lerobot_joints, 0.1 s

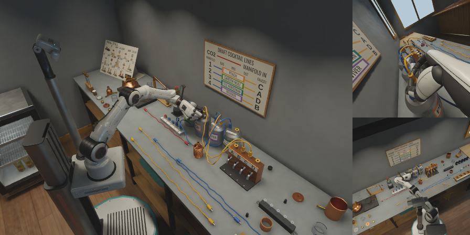R joints -41 56 67 -101 92 164, 798 285 1004, 88 -10 -47, -10 -99 4, 1, tips 25 51 153, 26 83 156, 9 64 90, -14 60 80, -31 59 73. Torso joints 540. Base. Camera 358 -1015 2029, 13 78 -61, 98 -21 -6
{"j1.pos": -40.8, "j2.pos": 55.8, "j3.pos": 67.4, "j4.pos": -101.3, "j5.pos": 91.8, "j6.pos": 164.2, "grip.pos": 1, "thumb_x.pos": 24.7, "thumb_y.pos": 51.0, "thumb_z.pos": 152.8, "index_x.pos": 25.6, "index_y.pos": 83.2, "index_z.pos": 155.6, "middle_x.pos": 9.1, "middle_y.pos": 63.9, "middle_z.pos": 89.6, "ring_x.pos": -14.1, "ring_y.pos": 59.9, "ring_z.pos": 80.2, "little_x.pos": -31.2, "little_y.pos": 59.4, "little_z.pos": 72.7, "t1.pos": 540.3, "forward.pos": 0.0, "left.pos": 0.0, "turn_left.pos": 0.0}

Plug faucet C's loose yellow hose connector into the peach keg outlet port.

{"j1.pos": -41.0, "j2.pos": 57.7, "j3.pos": 66.9, "j4.pos": -101.2, "j5.pos": 91.5, "j6.pos": 165.2, "grip.pos": 0, "thumb_x.pos": 28.9, "thumb_y.pos": 78.7, "thumb_z.pos": 136.7, "index_x.pos": 32.0, "index_y.pos": 54.4, "index_z.pos": 137.5, "middle_x.pos": 9.1, "middle_y.pos": 64.1, "middle_z.pos": 89.5, "ring_x.pos": -15.1, "ring_y.pos": 61.9, "ring_z.pos": 79.2, "little_x.pos": -30.7, "little_y.pos": 59.4, "little_z.pos": 72.4, "t1.pos": 539.7, "forward.pos": 0.0, "left.pos": 0.0, "turn_left.pos": 0.0}
